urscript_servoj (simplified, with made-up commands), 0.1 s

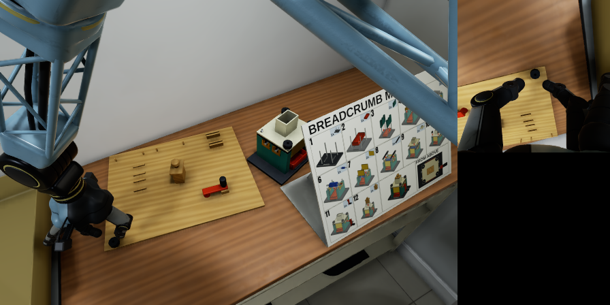R joints -34 53 10 90 -12 36 -12, 626 489 79, 2 3 -100, 47 88 4, 35, tips 0 -30 176, 30 124 157, 0 28 178, -30 122 159. Torso joints 628. Base. Camera 220 311 653, 62 -25 -74, -45 -89 -8
servoj([-0.5943, 0.9271, 0.1669, 1.5703, -0.2132, 0.6238, -0.2131])
rq_move(197)
set_thumb([0.000, -0.030, 0.176])
set_index([0.030, 0.124, 0.157])
set_middle([0.000, 0.028, 0.178])
set_ring([-0.030, 0.122, 0.159])
set_torso([0.628])
set_base([0.000, 0.000, 0.0000])

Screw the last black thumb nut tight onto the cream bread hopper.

servoj([-0.6022, 0.9429, 0.1679, 1.5609, -0.2178, 0.6056, -0.2143])
set_index([0.030, 0.125, 0.157])
set_ring([-0.030, 0.125, 0.157])
